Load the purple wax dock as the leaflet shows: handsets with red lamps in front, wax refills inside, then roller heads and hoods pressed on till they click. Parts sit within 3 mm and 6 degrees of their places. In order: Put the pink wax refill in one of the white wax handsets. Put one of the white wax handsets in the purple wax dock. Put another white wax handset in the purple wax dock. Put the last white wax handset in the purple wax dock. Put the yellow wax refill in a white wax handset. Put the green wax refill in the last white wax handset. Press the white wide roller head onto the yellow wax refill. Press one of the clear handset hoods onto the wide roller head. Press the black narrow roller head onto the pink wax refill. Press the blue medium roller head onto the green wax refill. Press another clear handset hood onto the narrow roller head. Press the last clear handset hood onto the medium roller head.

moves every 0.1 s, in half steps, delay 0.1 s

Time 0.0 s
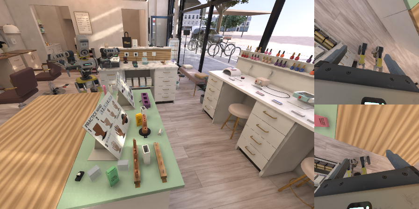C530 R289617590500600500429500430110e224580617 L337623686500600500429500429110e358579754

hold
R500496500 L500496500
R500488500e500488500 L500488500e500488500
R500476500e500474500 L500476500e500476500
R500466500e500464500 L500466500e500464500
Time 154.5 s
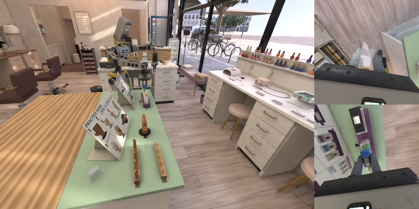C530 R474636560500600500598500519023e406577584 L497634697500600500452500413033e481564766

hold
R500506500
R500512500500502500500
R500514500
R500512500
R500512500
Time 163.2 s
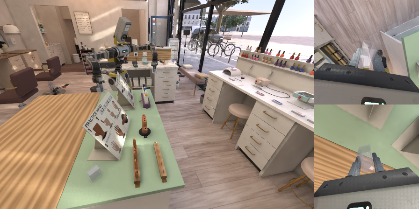C530 R381619515500600500577500436033e343568577 L497634697500600500452500413033e481564766

R546396534501488502500
R572426551501480502500
R593456567501474502500
R606480578500470500500
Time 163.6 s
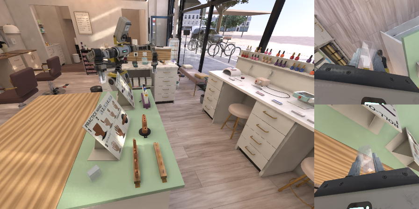C530 R392600524500600499583500445033e348568576 L497634697500600500452500413033e481564766

R611494584502468499500
R612500585502468499500e547498490
R614502584503468500500e557496490 Le499496498
R614502584502468499500
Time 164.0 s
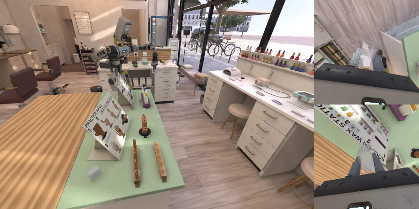C530 R415598541500600499594500465033e357568574 L497634697500600500452500413033e481563766

R611504584500468500500
R611514584500468500500
R609528582502468499500
R609544582502468499500
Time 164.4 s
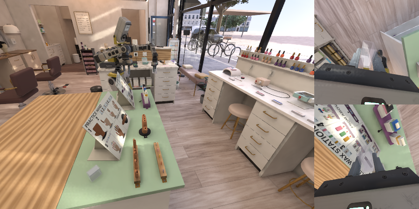C530 R436600557500600499599500486033e370568573 L497634697500600500452500413033e481563766

R608560581500470500500
R601574576500472500500
R591582567500474500500
R568572550500480497500
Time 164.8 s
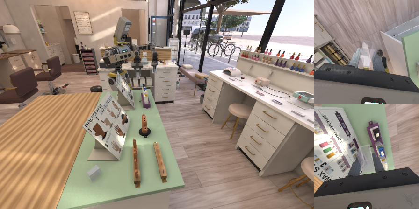C530 R459612574499600500600501508033e389572576 L497634697500600500452500413033e481563766

R545558533500488497500
R522540516500494497500
R507526505e504504502
Re499498498
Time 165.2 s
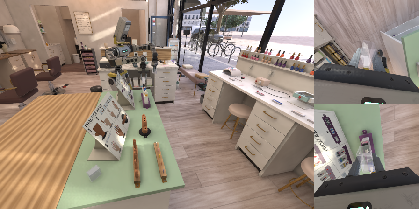C530 R470625583500600500598500519033e398577580 L497634697500600500452500413033e481563766

R500500497500500500500
hold
R500500500
hold
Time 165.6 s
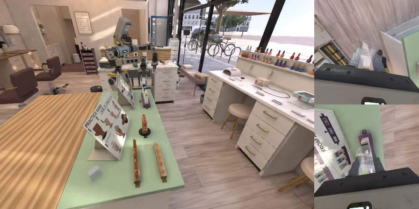C530 R470626583500600500598500519033e398577580 L497634697500600500452500413033e481564766

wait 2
R498508501
R498516501
R498520501
R500520500
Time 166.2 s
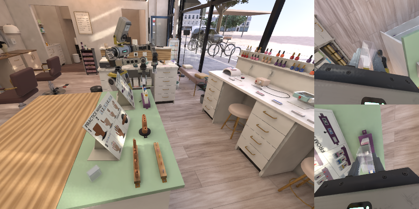C530 R470629583500600500598500519033e398578580 L497634697500600500452500413033e481564766

R500518500
R500516500
R500514500
R500514500
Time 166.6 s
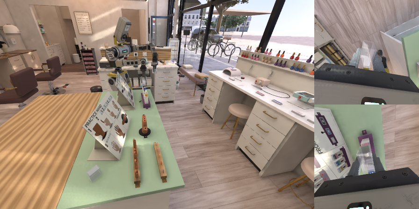C530 R470632583500600500598500519033e398579580 L497634697500600500452500413033e481564766

R500518500
R500524500
R500528500
R500528500
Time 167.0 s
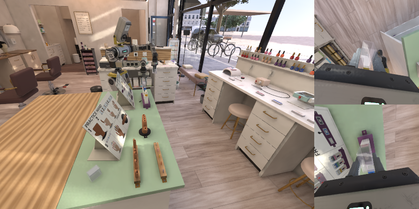C530 R470637583500600500598500519033e398581580 L497634697500600500452500413033e481564766

R500526500
R500522500
R500522500
R500530500
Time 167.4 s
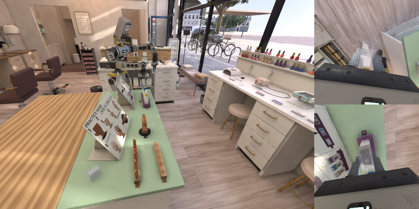C530 R470640583500600500598500519033e398583580 L497634697500600500452500413033e481563766

R500532500
hold
hold
R498514501
R498502501
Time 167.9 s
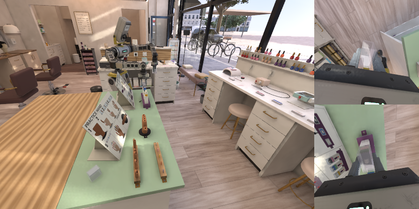C530 R470640583500600500598500519033e398583581 L497634697500600500452500413033e481564766

R500494500
R500490500
hold
hold
